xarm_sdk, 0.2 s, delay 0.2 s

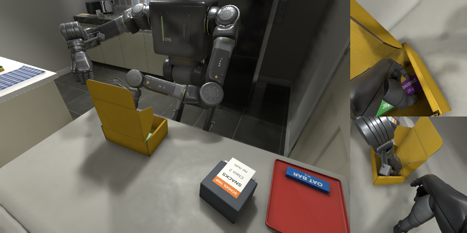R 431 -211 180, 0 0 -100, 61 79 0, 71, tips 15 -12 123, 15 106 124, 7 44 74, -10 40 66, -22 39 60. L 463 -40 20, -1 0 -100, -100 -4 1, 25, tips 15 -19 124, 15 -72 125, 6 -45 62, -10 -43 56, -22 -41 51. Base. Camera 860 433 537, -68 -39 -62, -48 88 -3
right.set_servo_cartesian([431.3, -210.9, 179.9, 179.9, 0.1, 142.2])
right.set_gripper_position(633)
right.move_thumb(15.1, -11.9, 123.0)
right.move_index(15.1, 105.5, 123.7)
right.move_middle(6.6, 43.7, 73.9)
right.move_ring(-10.1, 40.3, 65.9)
right.move_little(-21.7, 39.2, 59.9)
left.set_servo_cartesian([463.4, -40.1, 20.0, 179.7, 0.2, -87.7])
left.set_gripper_position(217)
left.move_thumb(15.0, -18.7, 124.1)
left.move_index(15.2, -71.7, 125.3)
left.move_middle(6.3, -44.8, 62.3)
left.move_ring(-10.0, -43.3, 55.7)
left.move_little(-21.7, -41.3, 51.0)
base.move(0.0, 0.0, 0.0)

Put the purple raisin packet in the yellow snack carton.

right.set_servo_cartesian([431.1, -210.8, 180.0, 179.9, 0.1, 142.2])
right.set_gripper_position(630)
right.move_thumb(15.5, -11.3, 123.1)
right.move_index(15.0, 105.6, 124.0)
right.move_middle(6.7, 43.7, 74.0)
right.move_ring(-10.2, 40.3, 66.0)
right.move_little(-21.4, 39.2, 59.9)
left.set_servo_cartesian([463.4, -40.2, 20.2, 179.7, 0.2, -87.7])
left.set_gripper_position(270)
left.move_thumb(14.8, -14.5, 124.2)
left.move_index(15.1, -75.9, 125.3)
left.move_middle(6.3, -44.8, 62.2)
left.move_ring(-10.2, -43.6, 55.4)
left.move_little(-20.9, -40.4, 51.9)
base.move(-0.1, 0.0, 0.0)
